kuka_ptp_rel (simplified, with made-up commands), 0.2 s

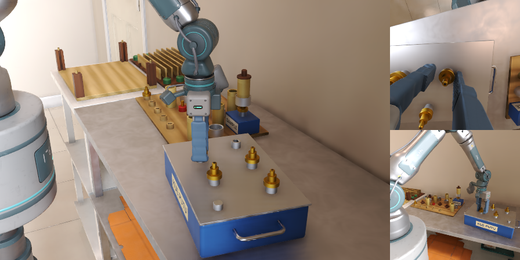R joints 18 38 103 1 38 -9, 556 -171 114, 2 1 -100, 17 98 1, 41. Torso joints 209. Base. Camera 456 -1042 572, 9 90 -43, 99 -10 -1

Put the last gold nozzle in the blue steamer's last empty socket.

PTP_REL {A1 -0.15, A2 -1.99, A3 -0.20, A4 -0.06, A5 2.17, A6 0.22}
